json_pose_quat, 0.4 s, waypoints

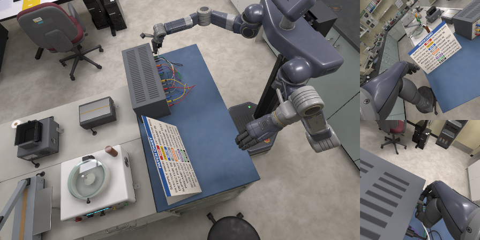R 651 -444 984, 26 20 -95, 1 -98 -21, 0, tips 16 36 105, 19 56 107, 7 45 63, -10 42 56, -22 42 51. L 377 431 1261, 0 0 -100, -100 0 0, 96, tips 15 12 123, 21 -106 124, 4 -106 125, -13 -107 122, -28 -104 102. Base. Camera 635 668 1994, -1 -47 -88, -96 26 -12
{"right": {"position": [0.651, -0.444, 0.984], "rotation": [0.103, -0.986, 0.011, -0.129], "gripper": 0.000, "thumb": [0.016, 0.036, 0.105], "index": [0.019, 0.056, 0.107], "middle": [0.007, 0.045, 0.063], "ring": [-0.010, 0.042, 0.056], "little": [-0.022, 0.042, 0.051]}, "left": {"position": [0.377, 0.431, 1.261], "rotation": [0.001, 0.707, -0.707, 0.000], "gripper": 0.096, "thumb": [0.015, 0.012, 0.123], "index": [0.021, -0.106, 0.124], "middle": [0.004, -0.106, 0.125], "ring": [-0.013, -0.107, 0.122], "little": [-0.028, -0.104, 0.102]}, "base": [0.000, 0.000, 0.000]}

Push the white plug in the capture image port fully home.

{"right": {"position": [0.654, -0.442, 0.983], "rotation": [0.104, -0.986, 0.007, -0.129], "gripper": 0.002, "thumb": [0.016, 0.033, 0.106], "index": [0.018, 0.058, 0.108], "ring": [-0.011, 0.042, 0.056], "little": [-0.021, 0.041, 0.052]}, "left": {"position": [0.377, 0.432, 1.261]}}
